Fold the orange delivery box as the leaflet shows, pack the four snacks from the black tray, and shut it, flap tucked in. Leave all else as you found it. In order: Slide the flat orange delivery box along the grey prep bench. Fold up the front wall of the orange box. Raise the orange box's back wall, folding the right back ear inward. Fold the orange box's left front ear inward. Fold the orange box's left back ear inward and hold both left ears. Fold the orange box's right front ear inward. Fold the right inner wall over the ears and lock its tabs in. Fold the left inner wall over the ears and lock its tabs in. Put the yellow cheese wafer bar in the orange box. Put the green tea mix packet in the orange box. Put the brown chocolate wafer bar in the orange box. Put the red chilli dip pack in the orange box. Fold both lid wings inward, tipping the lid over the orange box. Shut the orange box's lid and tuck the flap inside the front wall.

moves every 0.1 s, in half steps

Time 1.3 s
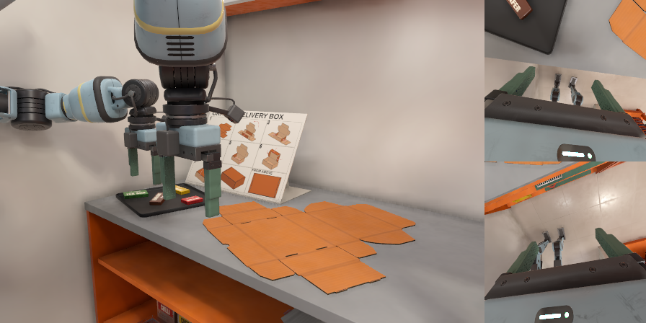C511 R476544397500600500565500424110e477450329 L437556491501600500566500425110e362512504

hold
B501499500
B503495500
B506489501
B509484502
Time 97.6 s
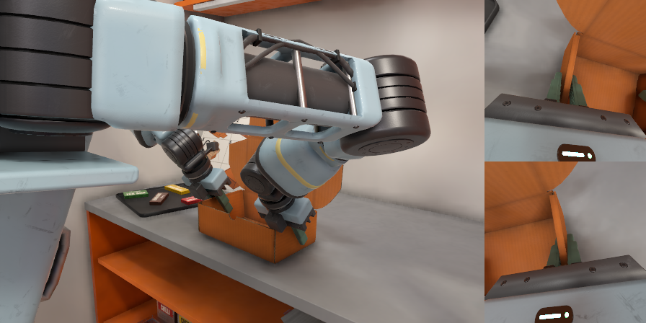C511 R531581445538582542571503430009e537503358 L489574484544582538573492432015e407489492

L500498500494500494492
L500498500501500502493
L500496500507500507493
L500496500510500508493
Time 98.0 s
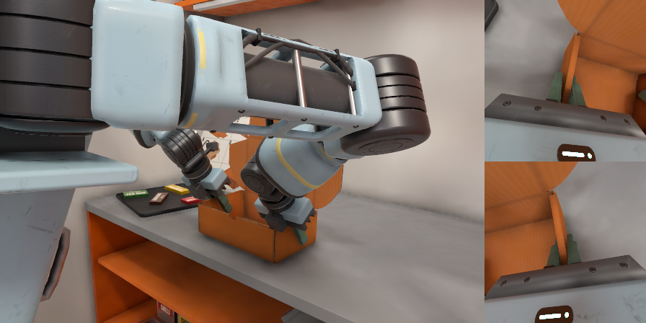C511 R531581445538582542571503430009e537503358 L489574484543582538573494432013e407489491

L498498501511500510500
R502502499 Le516488492
L498498501502500503494
L500496500501500502495
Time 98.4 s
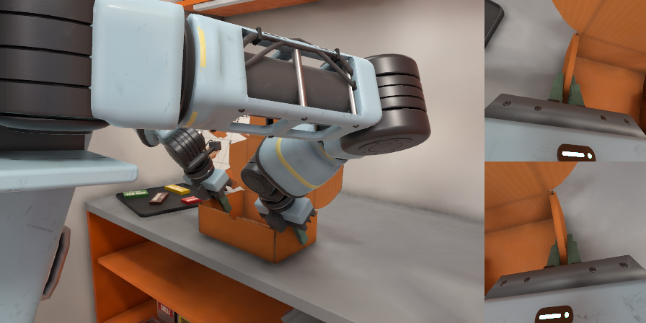C511 R531581445539582542571503430009e537502358 L489574484539582542573500432010e410487490

L500498500500500500495
L500498500
hold
hold
hold
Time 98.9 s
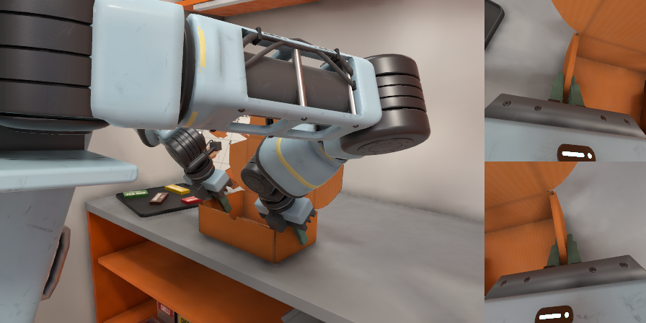C511 R531581445539582542571502430009e537503358 L489574484539582542573501432009e410487490

L500512500500500500508
L500526500
L496534500500500500500
L496534500500500500508
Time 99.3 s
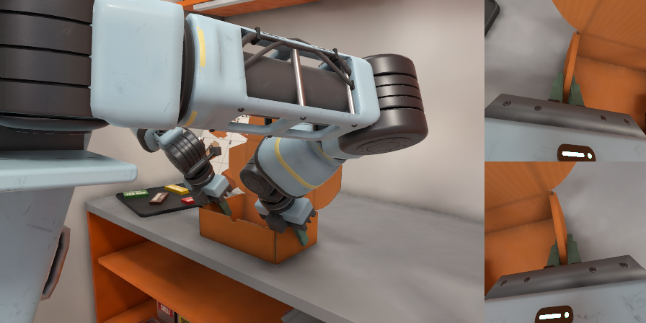C511 R532581444540582541571501429009e536503359 L489578484540582542573500431010e410490490

L497530499e500528500
hold
hold
hold
hold
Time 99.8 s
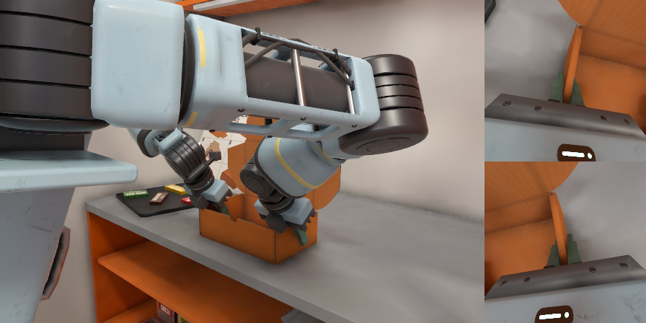C511 R532581444540582541571501429009e536503359 L489580484540582542573500431010e410493490

hold
L498500501501498502490
L498494501
hold
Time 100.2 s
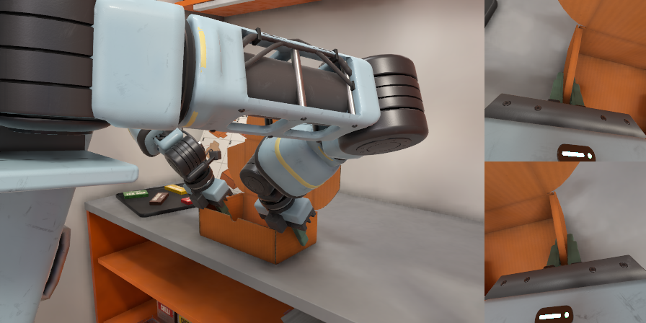C511 R532581445540582541571501430009e537503359 L489579484539582542573500432009e410492490

hold
hold
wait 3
L500510500
L500522500
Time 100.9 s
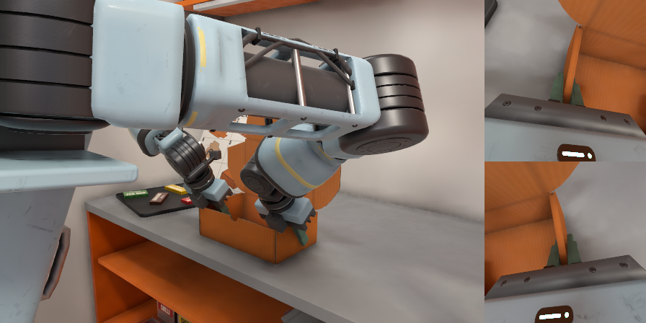C511 R532581445540582541571501429009e537502358 L489580484539582542573500432009e410493490

L498528501
L496538500
L496540500
hold
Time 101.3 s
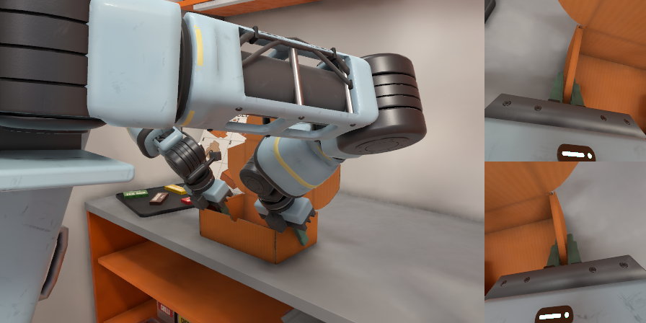C511 R532581444540582541570501429009e536503359 L489580484540581542573500432009e410494490

hold
L496538500498500501500
hold
hold
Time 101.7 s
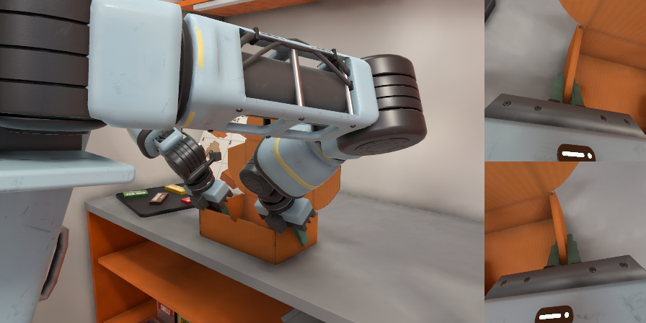C511 R532581444540582541570501429009e536503359 L489580484540581542573500432009e410494490

L498520501
L501502502e506494498
L501500502
L503498501
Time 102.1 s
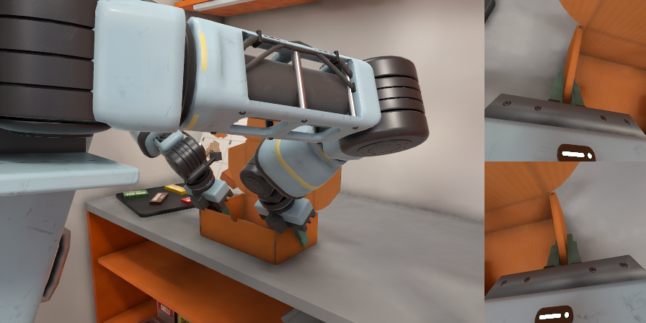C511 R532581444540582540570501429009e537503359 L490580484540581542573500431009e411493490

L500498500
hold
B501500500
B508501500
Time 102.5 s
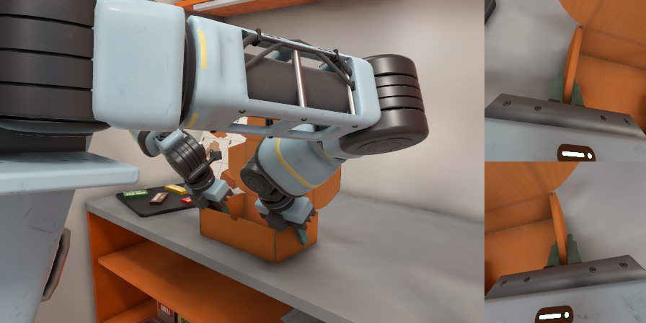C511 R532581445540582540571501429009e537503359 L490580484540582542573500431009e410493490

B518501500
B522501500
B515501500
hold
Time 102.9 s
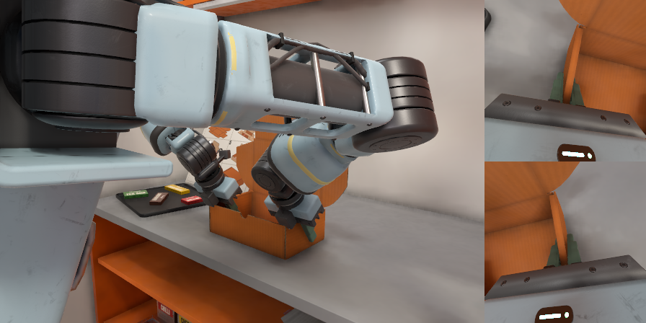C511 R538582451540582541571501429009e542502364 L496580490540582542573500431009e416492496

hold
hold
hold
L504504502
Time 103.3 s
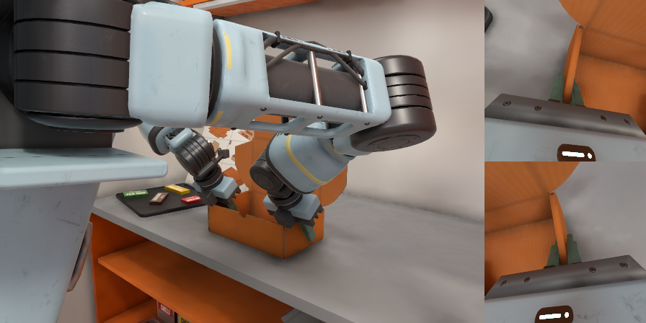C511 R537581450540582540571501429009e542503364 L494580489540582542573500431009e415493495

hold
hold
hold
hold
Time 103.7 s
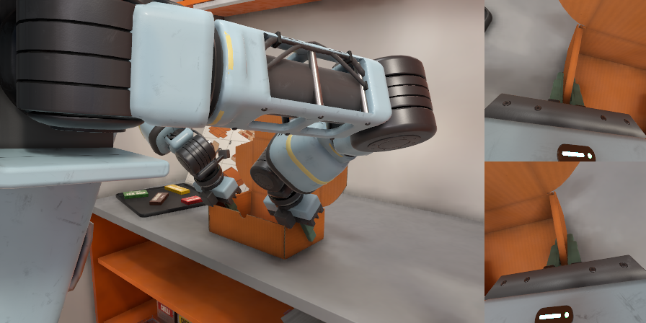C511 R537581450540582540571501429009e542503364 L495580489540582542573500431009e415493495

R500500500500500500510 L500500500500500500510
R500498500500500500519 L500498500500500500519
hold
R502498499 L500498500
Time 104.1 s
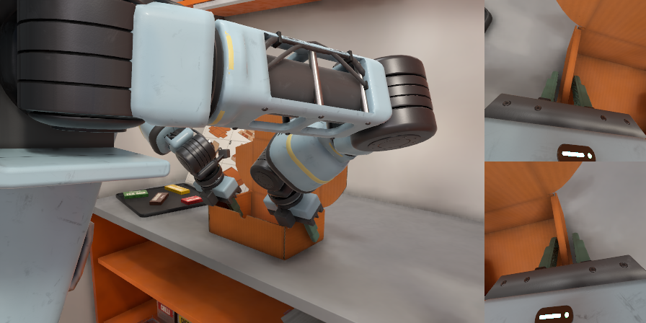C511 R537581450540582540571501429028e542502364 L495579489540581542573500431028e415492495

hold
hold
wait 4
L499500498
hold
